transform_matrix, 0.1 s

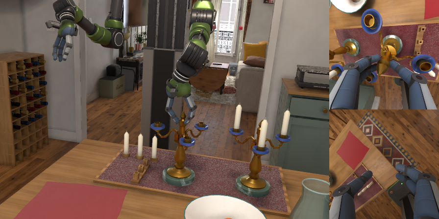R 539 -319 417, 34 -7 -94, -64 -75 -17, 51, tips 0 -35 145, 12 33 146, -12 33 146. L 669 209 250, 4 20 -98, -18 -96 -20, 21, tips 0 20 146, 12 -17 147, -12 -19 147. Base. Camera 1792 324 632, -94 -15 -30, -18 98 6
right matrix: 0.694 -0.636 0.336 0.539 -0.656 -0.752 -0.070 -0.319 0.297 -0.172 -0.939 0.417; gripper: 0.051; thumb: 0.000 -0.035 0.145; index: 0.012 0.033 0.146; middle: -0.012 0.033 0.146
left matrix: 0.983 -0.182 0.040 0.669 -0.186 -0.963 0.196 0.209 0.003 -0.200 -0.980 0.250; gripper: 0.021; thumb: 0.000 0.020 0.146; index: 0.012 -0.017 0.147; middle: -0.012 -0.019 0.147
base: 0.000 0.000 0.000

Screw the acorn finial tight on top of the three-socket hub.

right matrix: 0.694 -0.636 0.337 0.539 -0.656 -0.752 -0.069 -0.319 0.297 -0.173 -0.939 0.417
left gripper: 0.003; thumb: 0.000 0.001 0.139; index: 0.012 -0.005 0.142; middle: -0.012 -0.003 0.142
